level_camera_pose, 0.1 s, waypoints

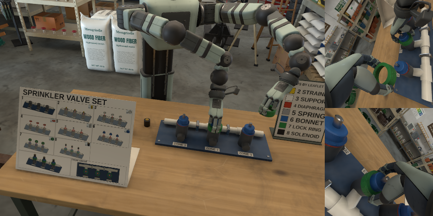R 245 616 743, -1 100 -1, -15 -1 -99, 52, tips 3 6 103, 20 72 105, 4 70 105, -8 36 47. L 427 508 722, 0 100 -1, 76 1 65, 54, tips 13 -6 105, 20 -73 105, 5 -72 105, -8 -35 51. Base. Camera 707, 3 58 81, 100 -4 0
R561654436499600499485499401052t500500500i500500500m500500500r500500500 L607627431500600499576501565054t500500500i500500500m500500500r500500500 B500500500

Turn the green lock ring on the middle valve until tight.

R562654436499600500485500401053t502500500i500501500m500501500r500499501 L607627430499600500576500565039t500495500i499502500m500504499 B500500499
